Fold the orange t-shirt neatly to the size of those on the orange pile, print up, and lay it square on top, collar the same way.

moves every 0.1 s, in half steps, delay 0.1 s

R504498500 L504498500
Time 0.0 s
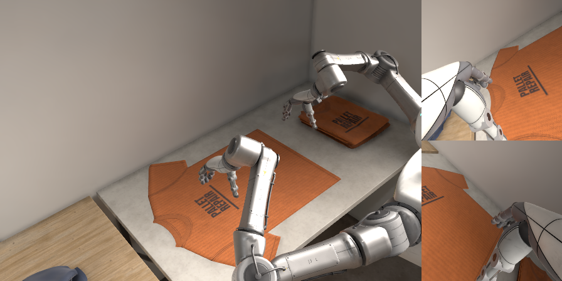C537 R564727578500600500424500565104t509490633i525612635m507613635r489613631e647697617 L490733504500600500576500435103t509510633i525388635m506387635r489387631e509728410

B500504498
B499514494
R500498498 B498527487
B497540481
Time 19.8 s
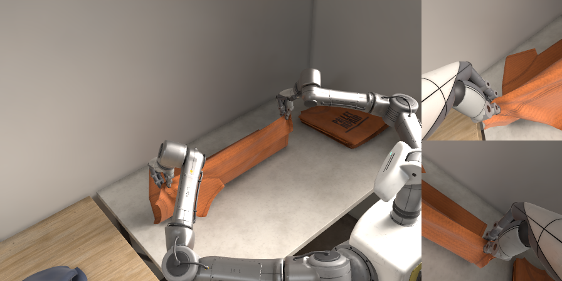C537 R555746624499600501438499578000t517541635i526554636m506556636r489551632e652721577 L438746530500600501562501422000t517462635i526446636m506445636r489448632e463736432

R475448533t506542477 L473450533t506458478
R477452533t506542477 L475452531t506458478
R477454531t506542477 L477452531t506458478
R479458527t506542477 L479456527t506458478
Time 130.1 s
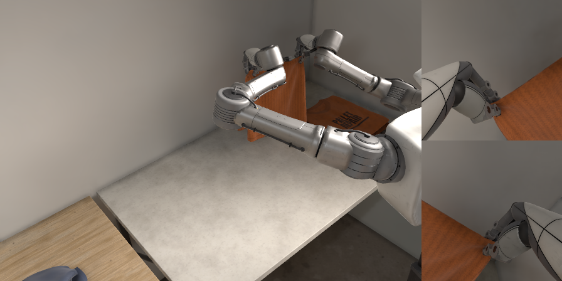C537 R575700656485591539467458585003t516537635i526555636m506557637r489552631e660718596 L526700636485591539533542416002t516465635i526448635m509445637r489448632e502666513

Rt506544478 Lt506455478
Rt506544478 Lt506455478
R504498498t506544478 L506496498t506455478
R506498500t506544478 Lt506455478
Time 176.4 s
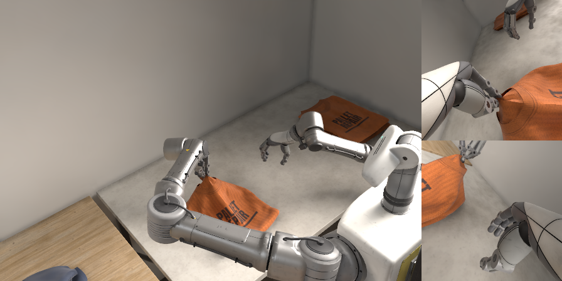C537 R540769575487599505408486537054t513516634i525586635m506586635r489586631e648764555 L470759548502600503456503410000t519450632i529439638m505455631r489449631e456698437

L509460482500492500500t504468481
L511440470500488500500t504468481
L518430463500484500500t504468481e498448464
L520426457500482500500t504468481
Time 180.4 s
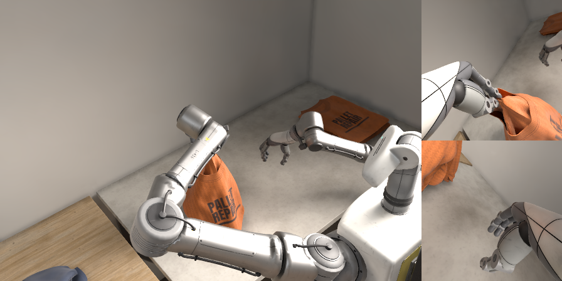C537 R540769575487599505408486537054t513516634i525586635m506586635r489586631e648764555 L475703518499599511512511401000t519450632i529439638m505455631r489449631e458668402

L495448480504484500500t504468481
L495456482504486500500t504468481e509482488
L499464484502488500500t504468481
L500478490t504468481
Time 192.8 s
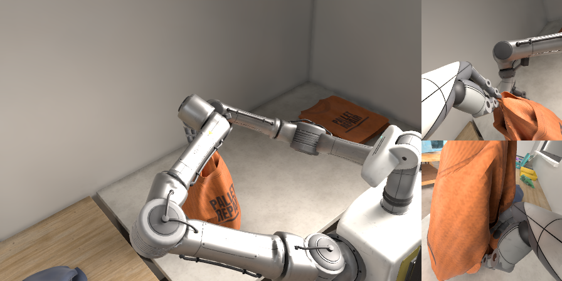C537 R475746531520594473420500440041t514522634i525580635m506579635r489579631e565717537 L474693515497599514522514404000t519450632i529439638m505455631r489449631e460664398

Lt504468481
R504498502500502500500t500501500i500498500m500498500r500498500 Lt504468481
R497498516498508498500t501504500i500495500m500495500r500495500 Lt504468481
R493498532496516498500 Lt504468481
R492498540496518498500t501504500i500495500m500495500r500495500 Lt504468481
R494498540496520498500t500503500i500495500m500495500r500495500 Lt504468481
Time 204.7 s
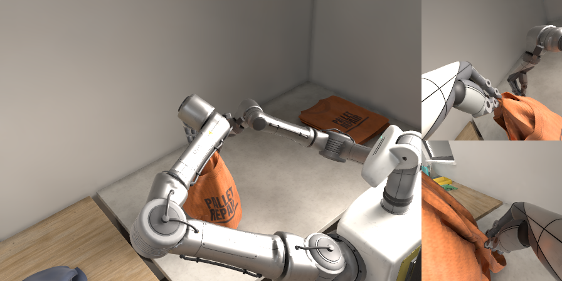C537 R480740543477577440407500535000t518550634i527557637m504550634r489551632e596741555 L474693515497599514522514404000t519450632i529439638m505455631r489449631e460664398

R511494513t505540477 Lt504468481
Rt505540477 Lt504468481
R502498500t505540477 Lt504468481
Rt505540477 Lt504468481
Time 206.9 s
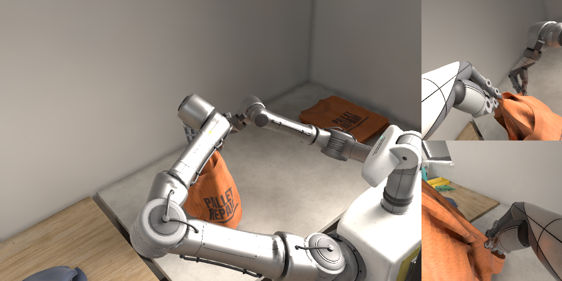C537 R481739545476577440407500537000t518550634i527557637m504550634r489551632e597741556 L474692515497599514522514404000t519450633i531442637m505454632r489449631e460664397

Rt505540477 L502494498t501489495i491516494m501498501
Rt505540477 Lt501488496
Rt505540477 Lt501489496i494516495
Rt505540477 Lt501489496m500497502
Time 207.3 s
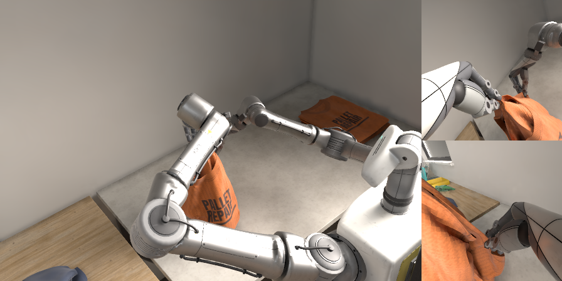C537 R481739545476577440407500537000t518550634i527557637m504550634r489551632e597741556 L474692514497599514522514404000t518453634i528441637m506454632r489449631e460664397

Rt505540477 Lt501489496i494515495
Rt505540477 Lt501490497
Rt505540477 Lt501490497
Rt505540477 L506498500t501490497
Rt505540477 Lt501491496
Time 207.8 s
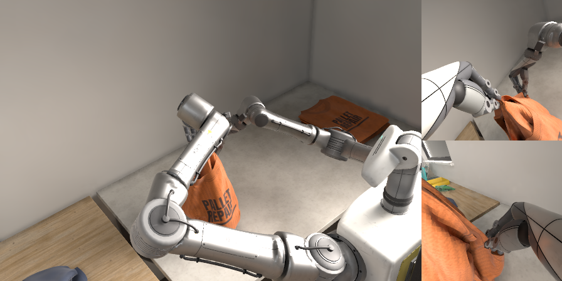C537 R481739545476577440407500537000t518550634i527557637m504550634r489551632e597741556 L474692514497599514522514404000t518452634i527440637m506454632r489449631e460664397

Rt505540477 L504498500t501491496
Rt505540477 Lt501491496
Rt505540477 Lt501490497
Rt505540477 Lt501490497
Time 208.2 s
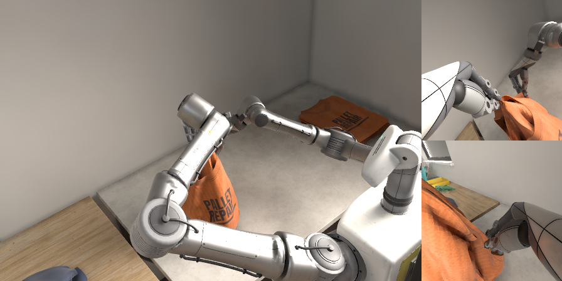C537 R481739545476577440407500537000t518550634i527557637m504550634r489551632e597741556 L474692515497599514522514404000t518453634i527441637m506454632r489449631e460664398

R510498502500502500500t505540477 Lt501490497
R516498507500504500500t505540477 Lt501490497
R519498513502504500500t505540477 Lt501491497
R521498513502504500500t505540477 Lt501491496
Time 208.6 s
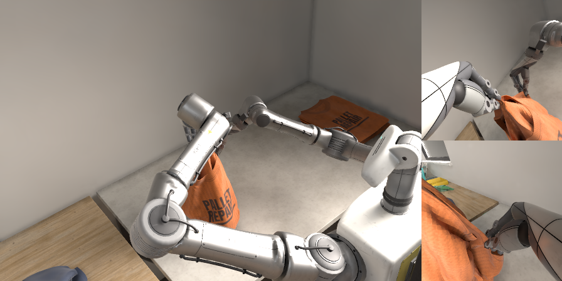C537 R483739546475577441408500538000t518550634i527557637m504550634r489551632e599741557 L474692515497599514522514404000t518453634i527440637m506454632r489449631e460664398

R521498513500504500500t505540477 Lt501491496
R522498511500504500500t505540477 Lt501490496
R521498513502504498500t505540477 Lt501490497i496515495
R521498513502504498500t505540477 Lt501490497
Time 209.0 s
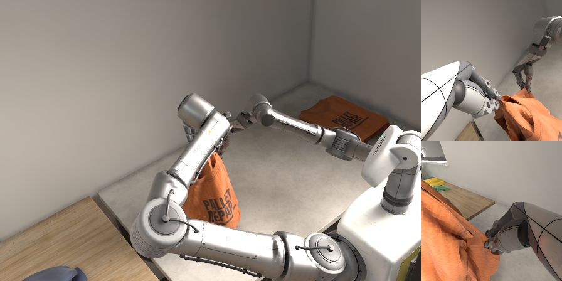C537 R487739549474578443409500541000t518550634i527557637m504550634r489551632e603742558 L474692515497599514522514404000t518453634i527441637m506454632r489449631e460664398

R519498513502504500500t505540477 Lt501490497
R519500513500504500500t505540477 Lt501490496
R521500513500504500500t505540477 Lt501490496
R521498513502504500500t505540477 Lt501490496
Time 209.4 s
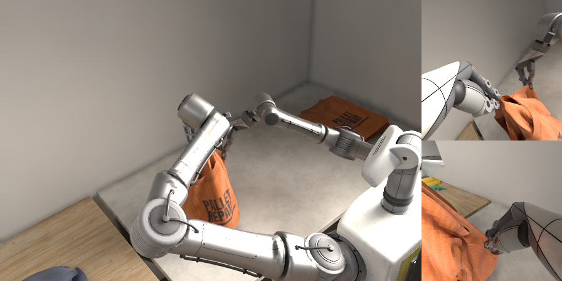C537 R491740552472578444410500544000t518550634i527557637m504550634r489551632e606743559 L474692515497599514522514404000t518453634i528441637m506454632r489449631e460664398

R520498511502504498500t505540477 Lt501490497
R520498511500504498500t505540477 Lt501490497
R516498509t505540477 Lt501490496
Rt505540477 Lt501490496
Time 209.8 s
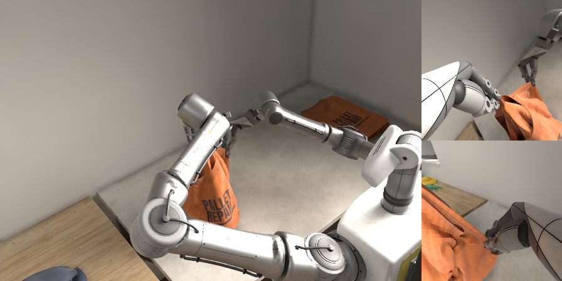C537 R494740555472579445411500546000t518550634i527557637m504550634r489551632e609743560 L474692515497599514522514404000t518453634i528441637m506454632r489449631e460664398

Rt505540477 Lt501490496
Rt505540477 Lt501490496
R502498498t505540477 Lt501490496
Rt505540477 Lt501490496
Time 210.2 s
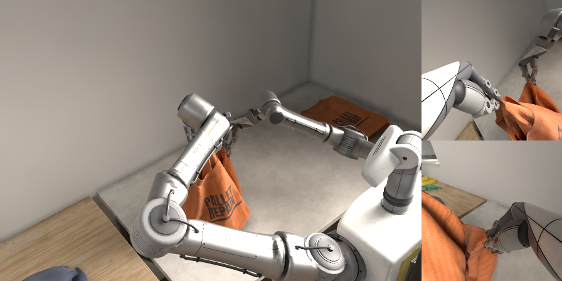C537 R494740555472579445411500546000t518550634i527557637m504550634r489551632e609743560 L474692515497599514522514404000t518454634i528441637m506454632r489449631e460664398

Rt505540477 Lt501489496
Rt505540477 Lt501489497
Rt505540477 Lt501489497
Rt505540477 Lt501489496
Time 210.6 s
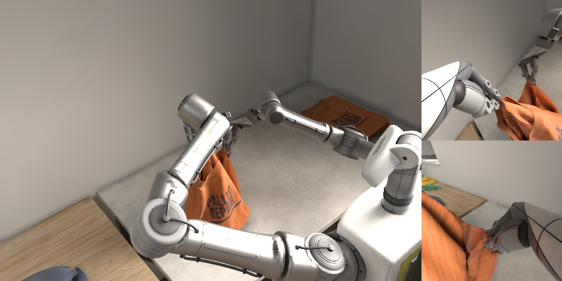C537 R494740555472579445411500546000t518550634i527557637m504550634r489551632e609743560 L474692515497599514522514404000t518453634i528441637m506454632r489449631e460664398

Rt505540477 Lt501490496
Rt505540477 Lt501490496
Rt505540477 Lt501490496
Rt505540477 Lt501489496
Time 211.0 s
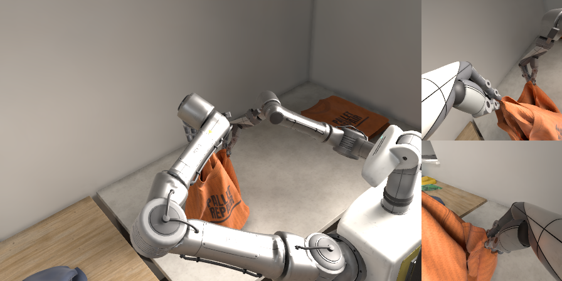C537 R494740555472579445411500546000t518550634i527557637m504550634r489551632e609743560 L474692515497599514522514404000t518453634i528441637m506454632r489449631e460664398

Rt505540477 Lt501489496
Rt505540477 Lt501489496
Rt505540477 Lt501489496
Rt505540477 Lt501489496
Rt505540477 Lt501489496
Rt505540477 Lt501489496
Rt505540477 Lt501489496
Rt505540477 Lt501489496
Rt505540477 Lt501489496
Rt505540477 Lt501487495i494516494m500498501
R514490501502502500500t505540477 Lt503475489i492522491m500502499
R528480503504504498500t505540477 Lt505463479i490529486m500505497
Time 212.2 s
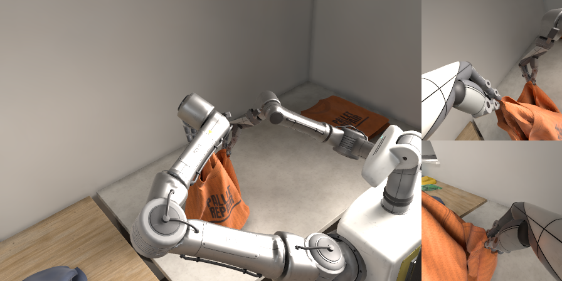C537 R495739555472579446411500546000t518550634i527557637m504550634r489551632e610743561 L474692515497599514522514404000t518453634i528441637m506455632r489449631e460664398

R538472506504504498500t505540477 L502494492500498500500t505463479
R542470508504506498500t505540477 L499492486498496500500t505464479
R544468508504506496500t505540477 L497490484498494498500t505464479
R546464508504506494500t505540477 L495490482500494496500t505464479
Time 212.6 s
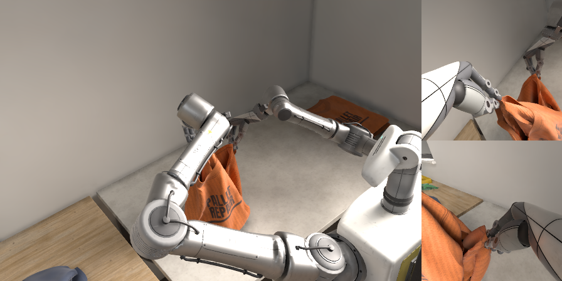C537 R503734557471581449414500550000t518550634i527557637m504550634r489551632e616741563 L473691512498599513525513404000t518452633i529442637m505457630r489450631e461663396

R550462508504506494500t505540477 L495490480500494496500t505464479
R554460510504506496500t505540477 L493490478498494498500t505464479
R558458510504506496500t505540477 L493488476498492498500t505464479
R560458511506506494500t505540477 L493488476498492496500t505464479
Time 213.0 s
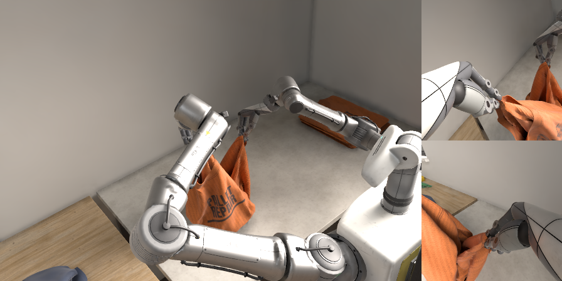C537 R514726559471584454416501554000t518550634i527557637m504550634r489551632e623736566 L471689508499599513530512405000t518452633i529442637m505457630r489450631e461664392

R560454511506508494500t505540477 L491488474498492496500t505464479
R562454511506508494500t505540477 L489486472498492496500t505464479
R564452511506508494500t505540477 L489486472500492496500t505464479
R566452511506508494500t505540477 L491486470500490496500t505464479
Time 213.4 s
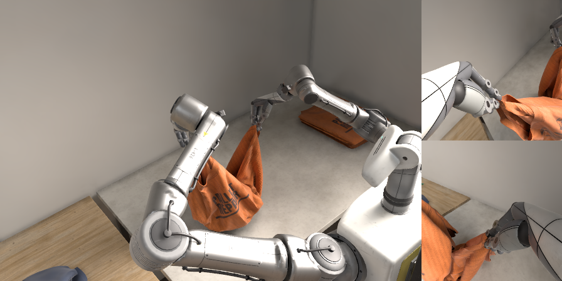C537 R526717562471587459419501559000t518550634i527557637m504550634r489551632e631729569 L469687503502599512536511407000t518452633i529442637m505457630r489450631e462664388

R566450513506508494500t505540477 L491486470498490496500t505464479
R566450511506508492500t505540477 L489486470498490496500t505464479
R566452513506508492500t505539477 L487486469498490494500t505464479
R566452511506508494500t505539477 L489486470498492494500t505464479
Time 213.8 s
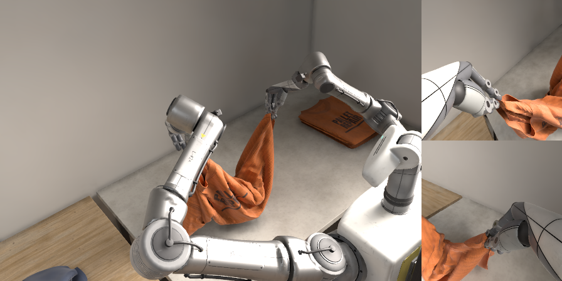C537 R540707565473590466424502564000t518550634i527557637m504550634r489551632e640721571 L466685496505599512543508410000t518452633i528442637m505457630r489450631e463664383

R566452511506508494500t505539477 L489486470498492496500t505464479
R566452511506508494500t505539478 L489484470498490496500t505464479
R564452511506508494500t505539478 L489486470498490496500t505464479
R562452511506508494500t505539478 L489486470498490496500t505464479
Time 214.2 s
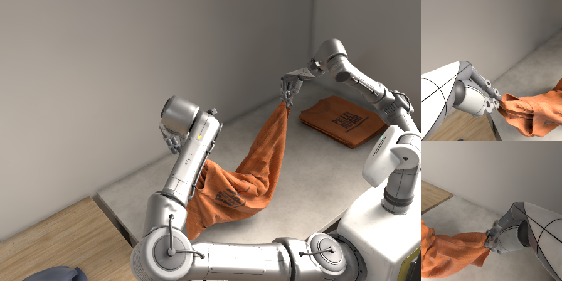C537 R553697568474592471428501569000t518550634i527557637m504550634r489551632e649713570 L464682490507599511549506413000t518452633i528442637m505457630r489450631e464665378

R560454511506508494500t505539478e538456494 L489486470498492496500t505464479e507496482
R560456511506508494500t505539478e555442488 L489486470498492496500t505464479
R558456510504508494500t505539478e553444486 L489486472498492496500t505464479
R556458508504508494500t505539478 L491488474498492496500t505464479
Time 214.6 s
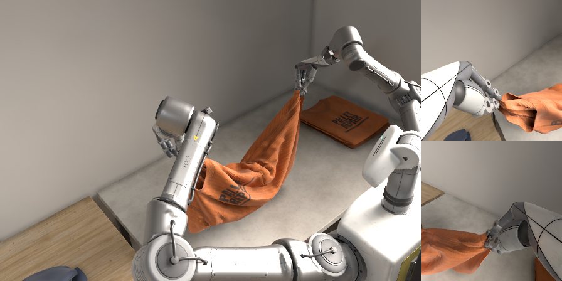C537 R565688571476594477432501573000t518550634i527558637m504550634r489551632e660702568 L461680484510599510554503416000t518452633i528442637m505457630r489450631e465665374

R552462508506506494500t505539478e535464487 L491490476500492496500t505464479
R548466508506506496500t505539478e543456482 L489490476500492496500t505464479
R546466508504506496500t505539478e541462482 L491490476498492498500t505464479
R544468506504506496500t505539478 L495490480498494498500t505464479
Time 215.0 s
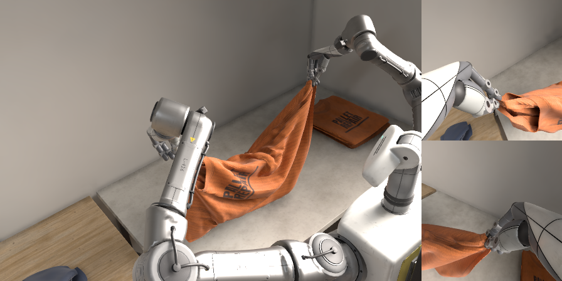C537 R575681573478596481435500576000t519551634i527558637m504550634r489551632e669694565 L459678479512599511559501419000t518452633i528441637m505457630r489450631e466665371

R538472506504506496500t505539478 L495490484500494498500t505464479
R532476505502504496500t505539478e519478489 L495492484500496498500t505464479
R520484503502502498500t505539478e514482491 L497494488500498498500t505464479
Rt505539478e506492496 Lt505464479
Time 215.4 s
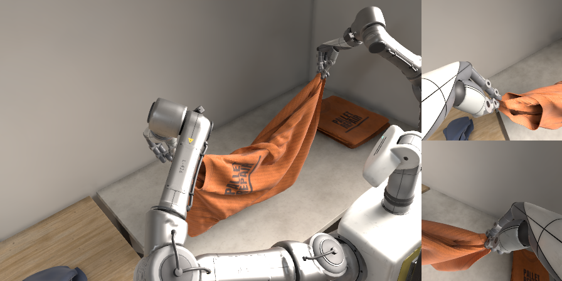C537 R582676574480597484438500578000t519551634i527558637m504550634r489551632e673689562 L458677476514598511562500421000t518452633i528441637m505457630r489450631e466666369

Rt505539478 Lt505464479
Rt505539478 Lt505464479
Rt505539478 Lt505464479
Rt505539478 Lt505464479
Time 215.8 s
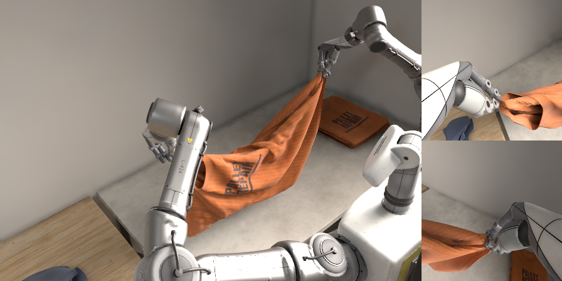C537 R582677574480597484438500578000t519551634i527558637m504550634r489551632e673689562 L458677476514598511562500421000t518452633i528441637m505457630r489450631e466666369

Rt505539478 Lt505464479
R500498496t505539478 L502498496t505464479
Rt505539478 Lt505464479
Rt505539478 L500498498t505464479
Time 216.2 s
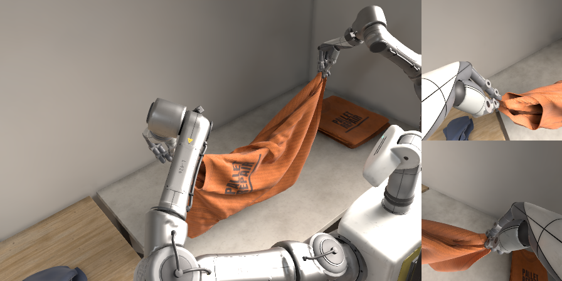C537 R582677574480597484438500578000t519551634i527558637m504550634r489551632e673689562 L458677476514598511562500421000t518452633i528441637m505457630r489450631e466666369

Rt505539478 Lt505464479
Rt505539478 Lt505464479
Rt505539478 Lt505464479
Rt505539478 Lt505464479
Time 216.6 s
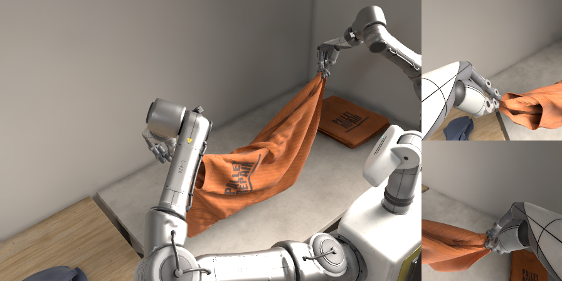C537 R582677574480597484438500578000t519551634i527558637m504550634r489551632e673689562 L457677476514598511562500421000t518452633i528441637m505457630r489450631e466666369

Rt505539478 Lt505464479
Rt505539478 Lt505464479
Rt505539478 Lt505464479
Rt505539478 Lt505464479
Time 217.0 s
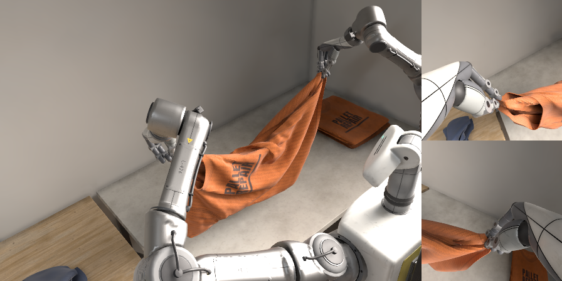C537 R582677574480597484438500578000t519551634i527558637m504550634r489551632e673689562 L457677476514598511562500421000t518452633i528441637m505457630r489450631e466666369

Rt505539478 Lt505464479
Rt505539478 Lt505464479
R510500496498500500500t505539478 L506502494498500500500t505464479
R522508495496500498500t505539478 L513508489496500498500t505464479
R534518491496500496500t505539478 L521516481496500496500t505464479
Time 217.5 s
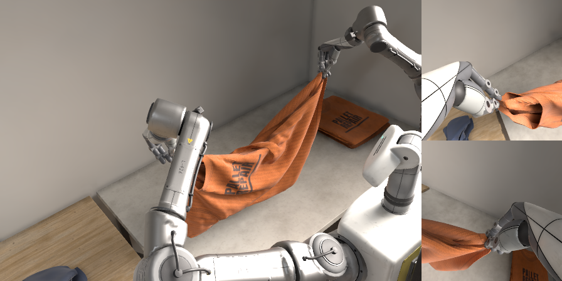C537 R583678574480596483438501578000t519551634i527558637m504550634r489551632e675689562 L458678475514599510562499421000t518452633i528441637m505457630r489450631e467666369

R541526486496500496500t505539478 L527526475494500496500t505464479
R543530482494500496500t505539478 L529532471494500496500t505464479
R543532484494500494500t505539478 L527532471494500496500t505464479
R533532487494500494500t505539478 L521532477494500496500t505464479
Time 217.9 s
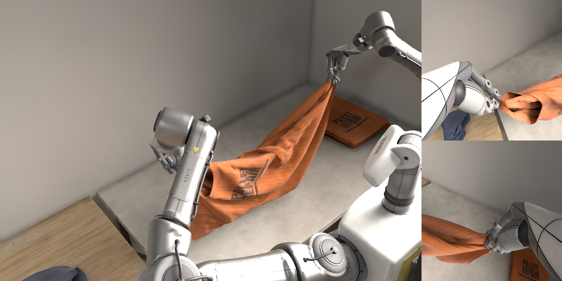C537 R592684571483596479438506578000t519551634i527558637m504550634r489551632e685691557 L464684470517598506561494421000t518452633i528441637m505457630r489450631e468668364

R519532489494500496500t505539478 L513530485494500494500t505464479
R500534502t505539478 L502532496t505464479
R483534523t505539478 L489536512t505464479
R466534543t505539478 L479542525502500502500t505464479
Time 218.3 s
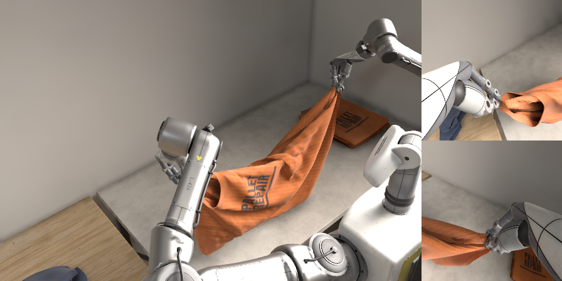C537 R593691572485596477438509578000t519551634i527558637m504550634r489551632e688693556 L465691469520598504561491421000t518452633i528441637m505457630r489450631e468670363

R456532556502500502500t505539478 L470546537t505464479
R449532562504502502500t505539478 L468548543504500502500t505464479
R449536564506502502500t505539478 L468550543504500504500t505464479
R449542562506500502500t505539478 L468556539504498504500t505464479
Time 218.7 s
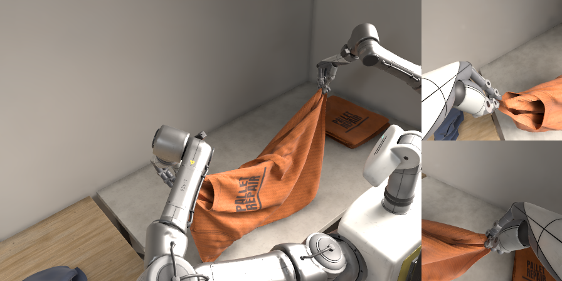C537 R582699585484596478438508578000t519551634i527558637m504550634r489551632e678700562 L458702478518598505561493421000t518452633i528441637m505457630r489450631e465671368

R451550560506500504500t505539478 L470560537506498504500t505464479
R451558558t505539478 L470564535t505464479e487510523
R454564556504502504500t505539478 L475568533504500502500t505464479e487510525
R454566556506502504500t505539478 L475570531504500504500t505464479e485514525
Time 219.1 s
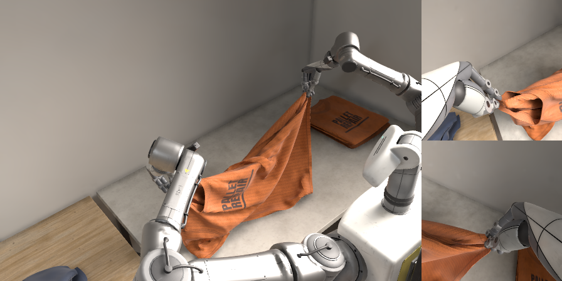C537 R571711598482596480438505578000t519551634i527558637m504550634r489551632e669708566 L452716486517598507562495421000t518452633i528441637m505457630r489450631e462673373

R456570556t505539478 L477572531506500504500t505464479
R456572554506500502500t505539478 L475574533t505464479
R454572554506500504500t505539478 L470574535506500502500t505464479
R454572554t505539478 L468574539t505464479
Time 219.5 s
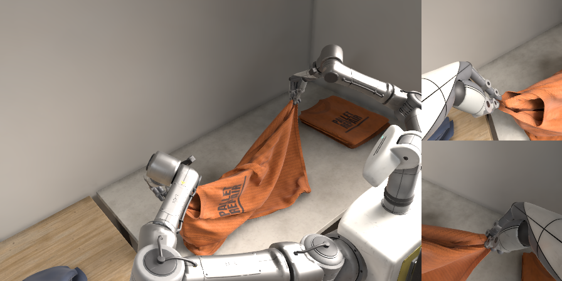C537 R561726610481597483437501578000t519551634i527558637m504550634r489551632e661717568 L446732494515598510561499421000t518452633i528441637m505457630r489450631e458678378

R458572554504502502500t505539478 L466572543504498504500t505464479
R460572552506502502500t505539478 L464572546504498504500t505464479
R460570552506500504500t505539478 L462570550504500504500t505464479e479532559
R460570552t505539478 L462568550504500502500t505464479e481534561
